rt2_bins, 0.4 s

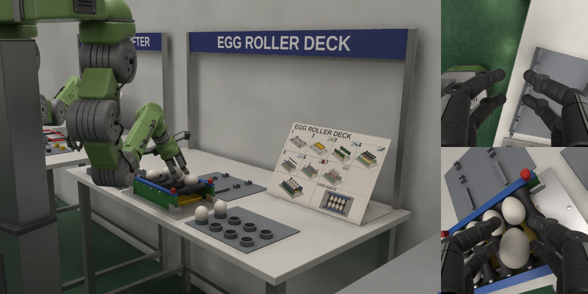R 491 -90 987, 57 -3 -82, -60 -70 -39, 33, tips 18 -24 147, 18 25 147, -18 27 147, -18 -27 147. L 517 474 988, 0 0 -100, 100 -5 0, 22, tips 18 18 147, 18 -19 147, -18 -19 147, -18 19 146. Base. Camera -735 -1071 1434, 81 54 -23, 55 -83 0

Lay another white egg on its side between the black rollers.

0 136 188 125 77 64 158 188 128 128 128 128 128 128 128 128 128 128 130 128 128 128 128 128 128 128 211 128 128 128 128 128 128 128 128 128 128 128 128 128 128 128
